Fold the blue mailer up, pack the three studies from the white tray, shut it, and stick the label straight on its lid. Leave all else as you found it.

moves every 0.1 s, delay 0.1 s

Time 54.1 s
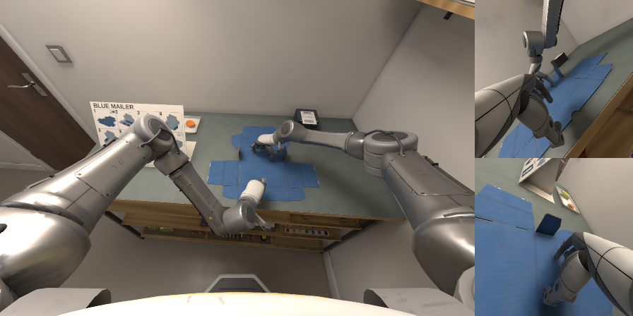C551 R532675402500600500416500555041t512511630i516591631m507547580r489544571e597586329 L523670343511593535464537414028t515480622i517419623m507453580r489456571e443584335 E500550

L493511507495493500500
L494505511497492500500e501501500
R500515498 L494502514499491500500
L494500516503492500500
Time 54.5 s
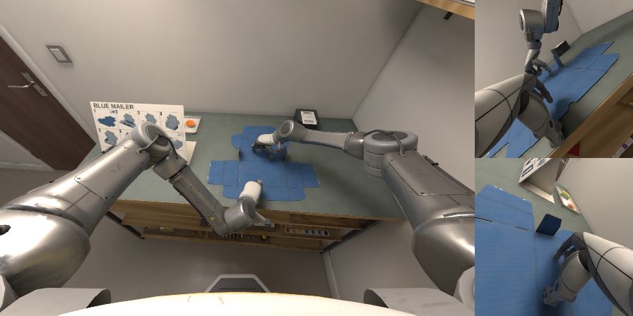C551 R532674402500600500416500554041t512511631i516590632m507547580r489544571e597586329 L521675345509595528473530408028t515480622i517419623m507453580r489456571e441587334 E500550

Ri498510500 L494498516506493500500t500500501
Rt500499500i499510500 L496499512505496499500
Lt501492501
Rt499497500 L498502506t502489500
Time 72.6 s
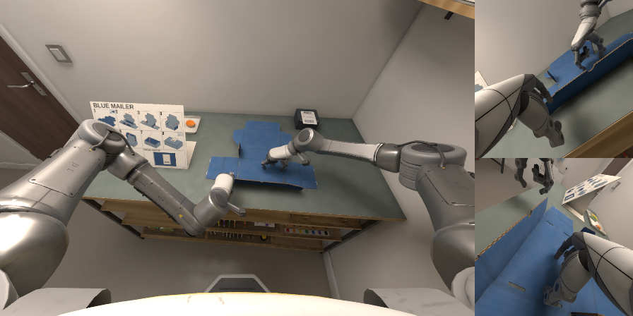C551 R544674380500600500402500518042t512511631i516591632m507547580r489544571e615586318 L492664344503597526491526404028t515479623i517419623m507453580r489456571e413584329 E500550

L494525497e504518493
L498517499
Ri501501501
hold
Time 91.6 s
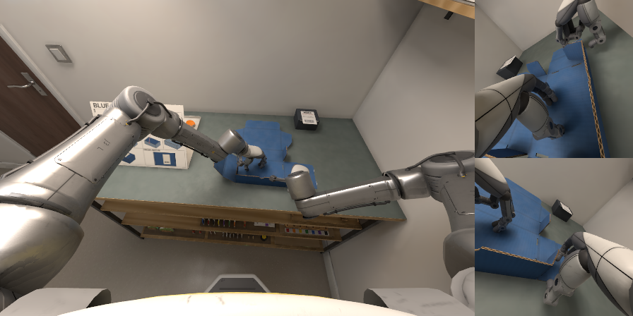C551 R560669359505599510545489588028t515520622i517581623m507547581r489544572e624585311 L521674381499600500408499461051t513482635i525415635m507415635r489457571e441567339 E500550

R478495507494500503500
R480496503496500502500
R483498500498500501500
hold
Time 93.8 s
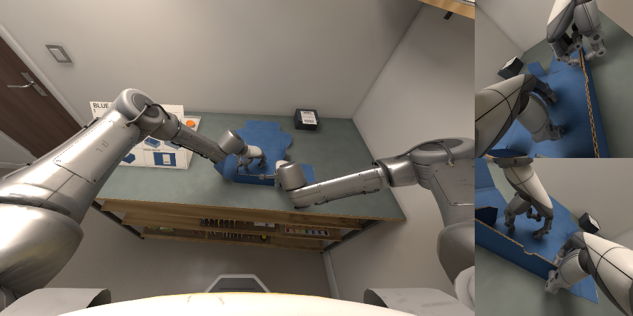C551 R544668360500600501516499599000t518538621i520559620m507547570r489545562e619582317 L521674382501600501408501461052t513484633i526416635m507416635r489457571e440568339 E500550

R497500499t501515495i501491497m500501499
Rt501515495 Lt500499501
R497500500500500500500t501515494 Lt500498501
Rt501515494i502490496 Li501494501
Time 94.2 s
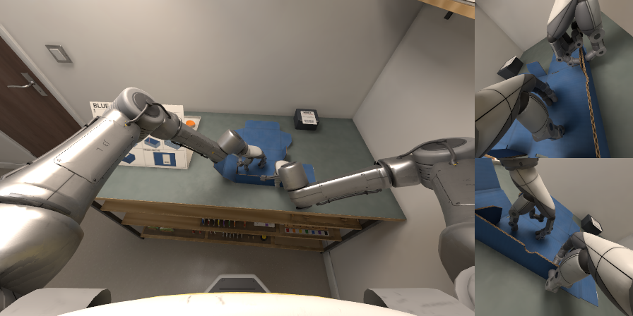C551 R544667359500600500513500599000t518539622i519560622m507548568r489546561e620581316 L521674382500600500408500461052t513483634i526416635m507416635r489457571e440568339 E500550

Rt501515494
Rt501513494i502491496 Lm500494502
Rt500506498i500496499
R498501501t500499500i499500500 Lt500499500
R501500502500499500500
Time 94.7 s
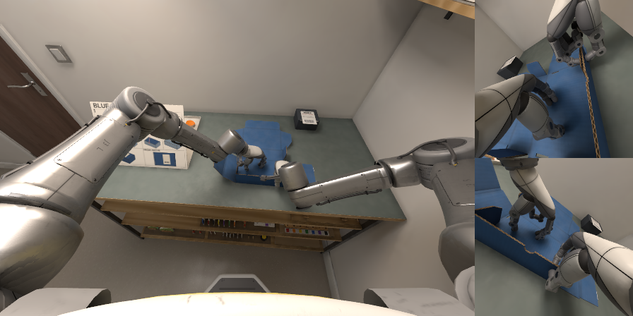C551 R544667359500600501513499599000t518539622i520560622m507548568r489546561e620581316 L521674382500600500408500461051t513483634i526415635m507415635r489457571e441567339 E500550

R505500502500497500500t500499500i500501500
R513498502500495500500i500501500
R522495502500493500500t500499500i500503500e518483490
R527491501500492500500t499496499i499507500m500500502r500499502e522477487
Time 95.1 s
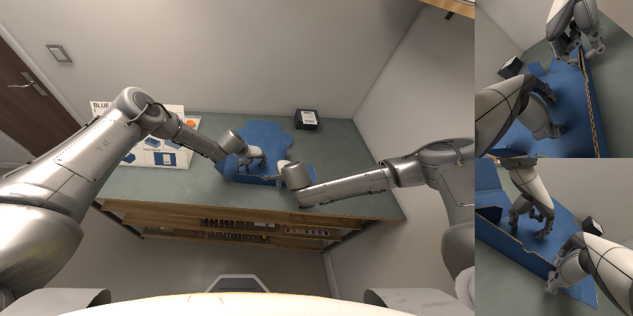C551 R547667360500600501508499600003t517536623i519562623m507548568r489546561e623579315 L521674381500600500408500461052t513482634i526415636m507415635r489457571e441567339 E500550

R528488501500490500500t499492499i499512500m500499506r500498505
R526484501499487500500t498489499i498514500r500497507
R522481501499485500500t498486499i498512501m500500507r500498507 Lt500501500i501495501
R514481501500489500500t498490500i498508501m500500506r500500505
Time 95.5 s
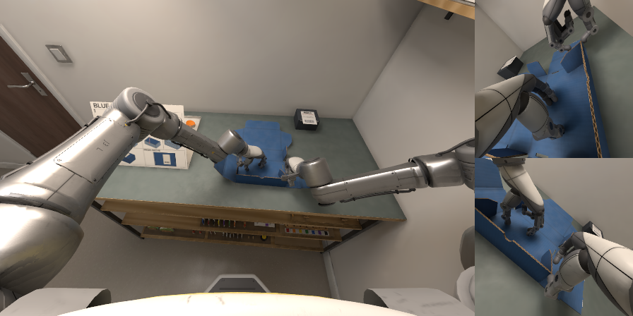C551 R557662360500600501493499600016t516528622i518573623m507547573r489544565e633569308 L521674382500600500408500461052t513482634i526415636m507415635r489457571e440567339 E500550

R506482501t499496500m500500506r500500503 Li501495501
R500488501r500500502
R499495501 Lm499495502
Li501495500
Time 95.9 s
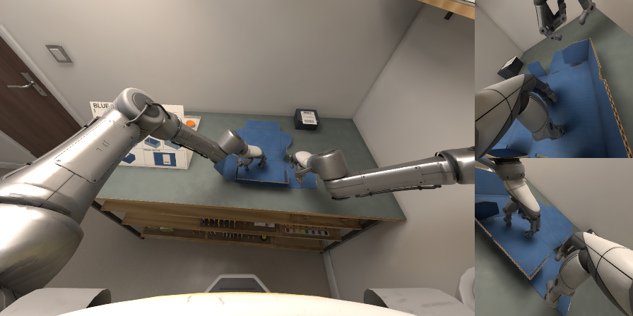C551 R561655360500600501483499599029t515519622i516581624m507547580r489543570e637562305 L521674382500600500408500461052t513483634i526416636m507415635r489457571e440568339 E500550

hold
hold
hold
Rt500500501 Lt500499500
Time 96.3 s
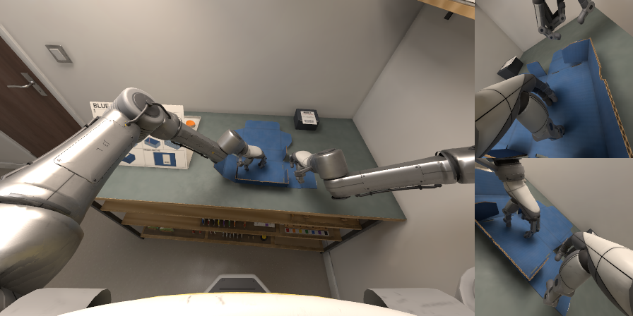C551 R561654360500600501483499599029t515519622i516581624m507547580r489543571e637562305 L521674382500600500408500461052t513484634i525416635m507416635r489457571e440568339 E500550

Rt499497504i499505505 Lm500494502
Rt497489511i499516511
Rt495478511i500522511
Rt495475506i501523505
Ri501512501
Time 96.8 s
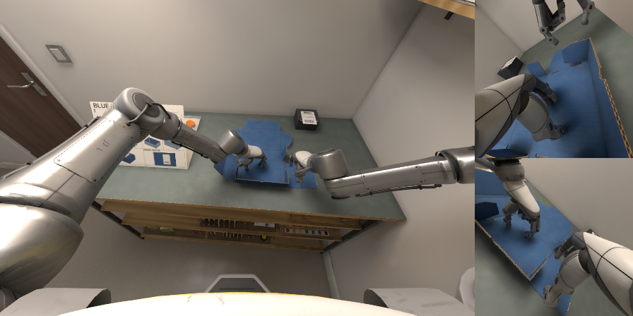C551 R561654360500600501483499599048t512508632i515598634m507547580r489543571e637562305 L521674382500600501408500461052t513483634i526415635m507415635r489457571e440568339 E500550

Ri501507499
Rt499497499 Lt500499501
hold
R500500502500498500500t501505501i500498501
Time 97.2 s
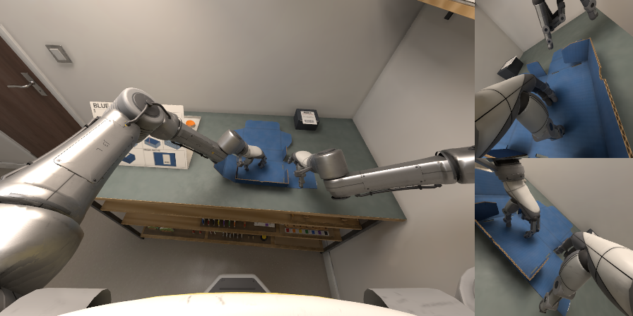C551 R561654360500600501483499599072t509491633i517611635m507547580r489543571e637562305 L521674382500600501408500461052t513483634i526415635m507415635r489457571e440568339 E500550

R500500507500494499500t501508501i499495501 Li501495501
R500500511501491498500t502511501i500491501e496493506
R499499514502488498500t502511500i500490500 Lt500499500
R499499516503486498500t502511500i500490500
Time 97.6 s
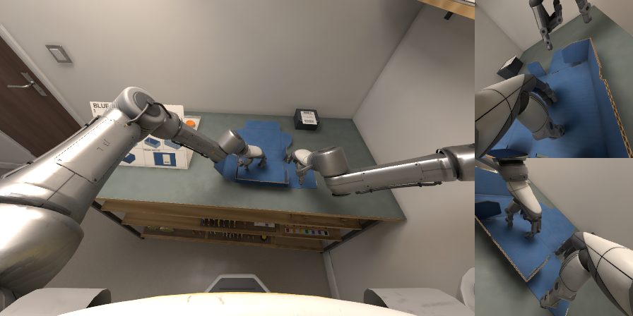C551 R561654363502600502476499597062t510498634i516605636m507547580r489543571e636560306 L521674382500600500408500461052t513483634i526415635m507415635r489457571e441567339 E500550

R499499517503485498500t502511500i500491499
R499499518503485497500t502511500i500490500
R500499518503485497500t502511500i500489500
R500500517503485497500t502510500i500489500
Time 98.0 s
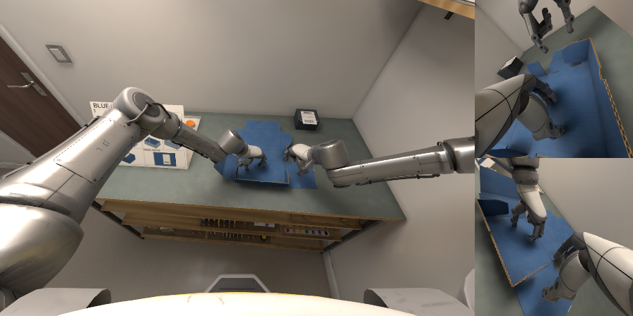C551 R560654370505600507455496589042t512512634i516592635m507547580r489543571e635558308 L521674382500600500408500461052t513483634i526415636m507415635r489457571e440568339 E500550

R500500517503485498500t502509500i500489500
R500499517503485498500t501507500i500489500
R500499517503485497500t501506500i500495500
R499499518503485497500t501505500i500495500
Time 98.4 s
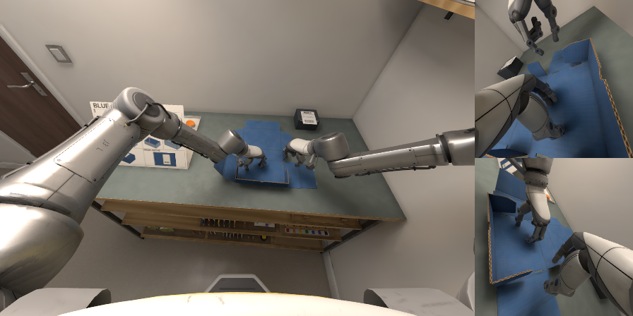C551 R561654378506599513436494576023t514523634i516579636m507547580r489543571e633556310 L521674381500600500408500461052t513483634i526415636m507415635r489457571e440567339 E500550

R499500518503485497500t500502500i500496500 Lm500494502
R500500517503485497500t500499500i500499500
R500500517502485497500t501507499i501491498m500500499r500500499
R500499518502485498500t500501500i499499500m499500500r500500501
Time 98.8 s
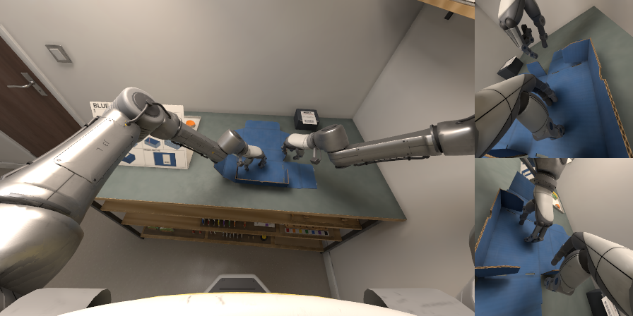C551 R560654385507598519420495559017t515527634i517574636m507547580r489543571e629554314 L521674381500600500408500461052t513483634i526415636m507415635r489457571e440567339 E500550

R499499517503485498500t500503499i500496499r500501500 Li501495500
R500499517503485497500t499498501i499503501m500500501r500500501
R500500517503485497500
R500501517503485497500
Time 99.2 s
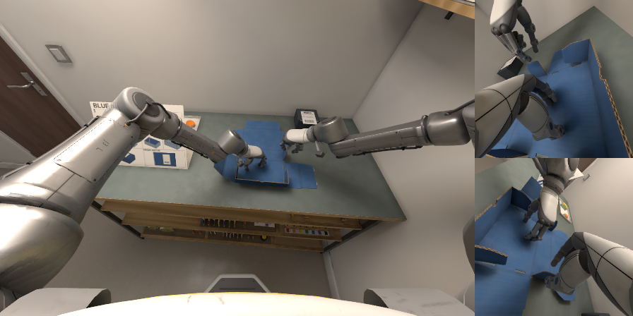C551 R560653393506597525408496539013t515530633i517570635m506547580r489544571e624553319 L521674381500600500408500461052t513483634i526415635m507415635r489457571e440567339 E500550

R500503516502486497500
R500507514502488498500
R499513510502491498500 Li501496501
R500518507501495499500
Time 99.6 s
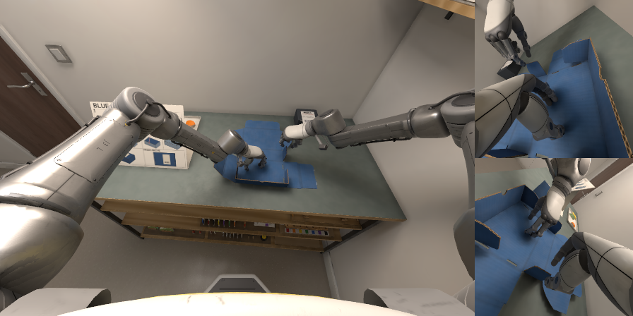C551 R560654399504595529402498519015t515528635i516572636m507547580r489543572e619555323 L521674381500600500408500461052t513483634i526415635m507415635r489457571e441567339 E500550

R500519504
R500518501500499500500 Lt500500499
R500510500
R500504500
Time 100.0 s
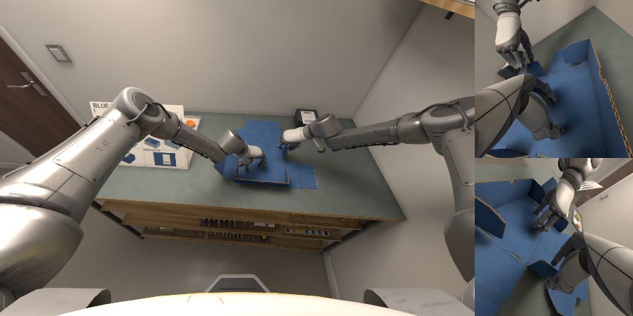C551 R560662401503595530401499514015t515528635i516572636m507547580r489543572e616562324 L521674381500600500408500461052t513483634i526415636m507415635r489457571e440567339 E500550

Lt500499500
R499500500 Li500496500
Rt501504500i500496500 Lt500499501
R499502501t501507500i500494500
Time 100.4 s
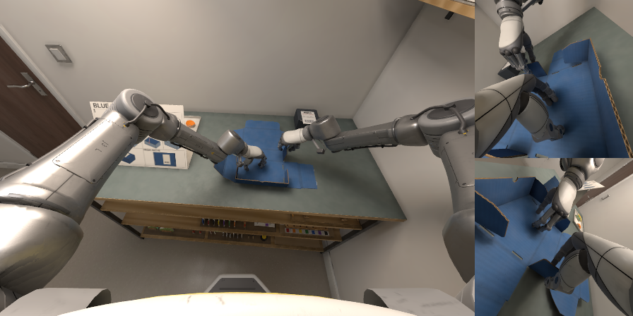C551 R560663401503595531401499514015t515528635i516572636m507547580r489543572e616562324 L521674381501600501408501461052t513483633i526415635m507415635r489457571e439568339 E500550

R498504502i500494500
Rt501505500i501493500 Lt500499501
Rt501505500i501494500
Rt501505500i501493500
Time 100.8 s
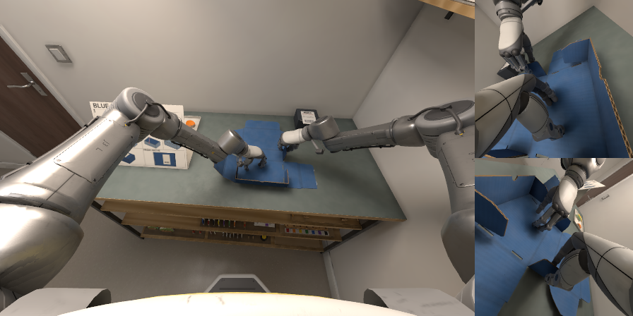C551 R560664402503595530401499514005t516535635i517566636m507547580r489543572e615563325 L521674381500600501408500461052t513483634i526415635m507415635r489457571e440567339 E500550

Rt501505500i501493500
Rt501505500i501493500 Li500497501
Rt501505500
Rt500502499i500495498
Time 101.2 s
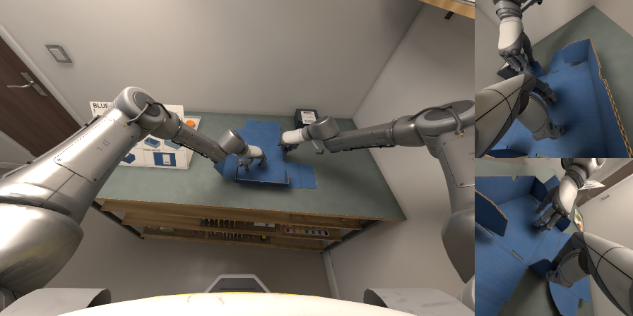C551 R560664402503595531401499514000t517541635i518558636m507547580r489543572e615563325 L521674381499600500408500461052t513483634i526415635m507415635r489457571e441567339 E500550

Rt502516494i503484494m500500498r500500498
R500501500t503529487i505473487m500500496r500500497 Lm501494502
Rt505537481i506468482r500500497
Rt505537481m500500497r500500497
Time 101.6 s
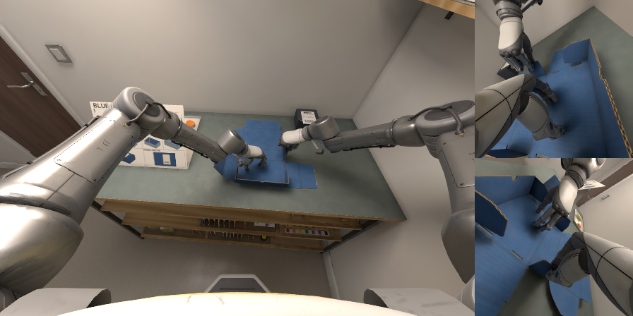C551 R560664402503595531401499514000t517540635i520554635m507547578r489543570e615563325 L521674381500600500408500461052t513483634i526415636m507415635r489457571e441567339 E500550

Rt505538481i506466480m500500497r500500497
Rt505537482i507466480m500500497r500500497
R501501499t505537482m500500497r500500497
Rt505536482m500500497r500501497
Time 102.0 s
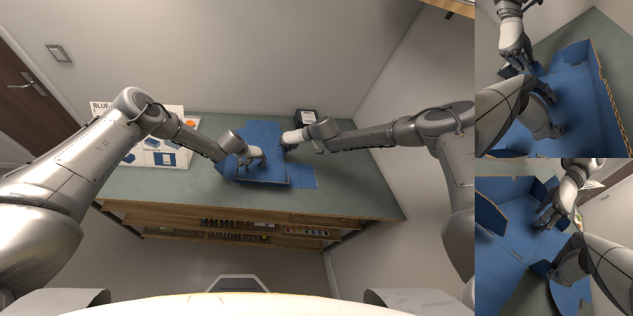C551 R560664402503595531401499514000t517542634i518554635m507547574r489543566e615563325 L521674381500600500408500461052t513483634i526415636m507415635r489457571e441567339 E500550

Rt505536482m500500497r500501497
Rt505536482m500500497r500501497
Rt505536482m500500497
R499501499t505536482m500501497r500501498 Lm500494502
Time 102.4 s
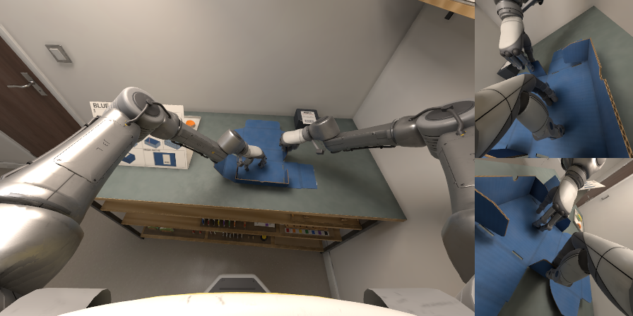C551 R560664401503595531401499514000t517542634i518555635m507547571r489544562e616563324 L521674381500600500408500461052t513483634i526415636m507415635r489457571e441567339 E500550

R499500497t505537482
R499498494t505537482r500502499 Lt500500499
R499497491t505537482
R498497489t505537482 Li500497500
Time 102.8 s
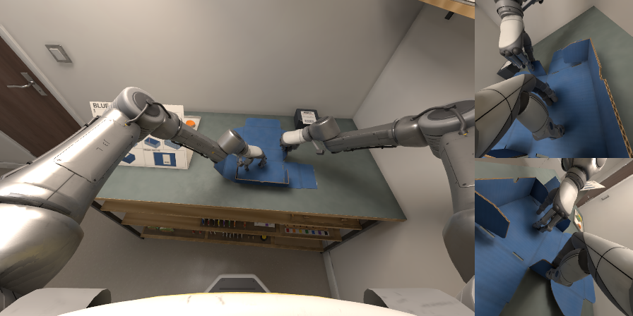C551 R560663400503595531401499514000t517542635i518555635m507548568r489546561e616563324 L521674381500600500408500461052t513483634i526415636m507415635r489457571e441567339 E500550

R498498487t505537481 Lt500499500
R497499485t505537481
R497500483t505537481 Lt500499501
R497502482t505537481 Li499497501
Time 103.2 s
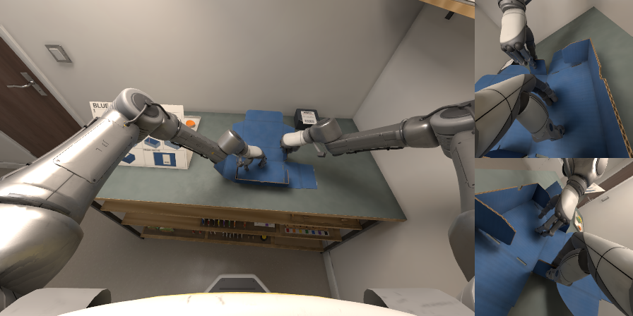C551 R559662396503595531401499514000t517542635i518555635m507548568r489547560e620560322 L521674381501600501408501461052t513484633i526415635m507416635r489457571e440568339 E500550

R497504481499500500500t505537481
R498507481t505536481
R498509483t505537481 Lt500498501
R498510485t505536481
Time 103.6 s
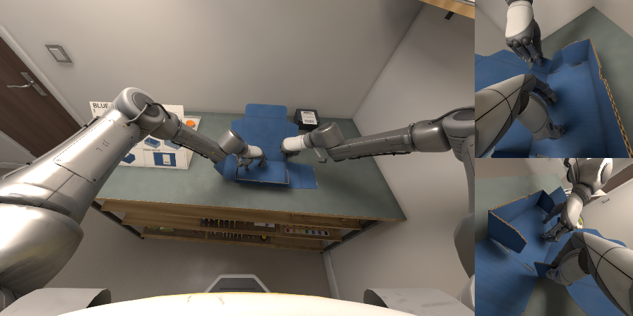C551 R558662389504595532401499514000t517542635i518555635m507548568r489547560e623560319 L521674381500600500408500462052t513483634i526415636m507416635r489457571e440568339 E500550

R498511487t505536481
R499511489t505536481 Lt500499500
R499510492t505536481 Li500498500
R499509494t505536481
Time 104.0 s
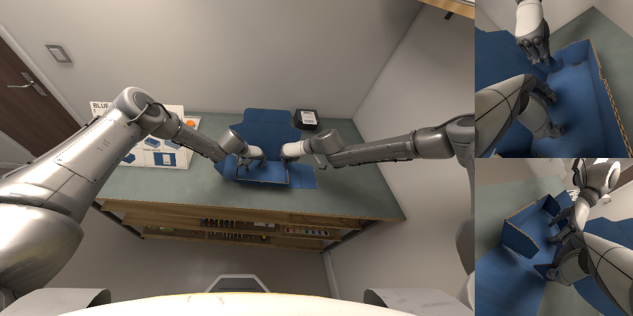C551 R558665384504595532401499514000t517543634i518555635m507548568r489547560e625563317 L521674381500600500408500462051t513483635i526415636m507415635r489457571e441567339 E500550

R499508495t505536481
R500507497t505536482
Rt505536481 Lt500499500
Rt505536481
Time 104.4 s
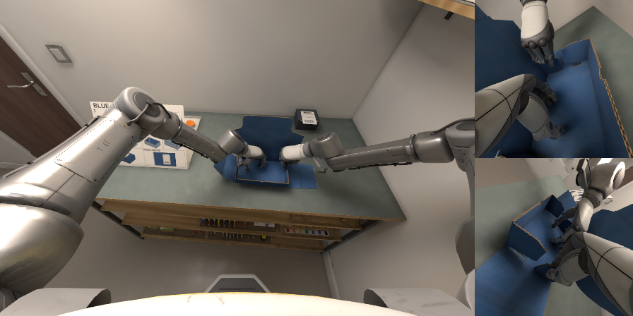C551 R558667382504595532401499514000t517543634i518555635m507548568r489547560e626564316 L521674382500600501408500461052t513483634i526415635m507415635r489457571e441567339 E500550

Rt505536481
Rt505536482 Lt500499500m501493502
R500502501t505536482 L498507496t499504500i499493500m501488502
R500502502t505536481 L498497494t499508500i499489500m501484501
R500501503t505536481 L499480493t498513500i499486500m501480501
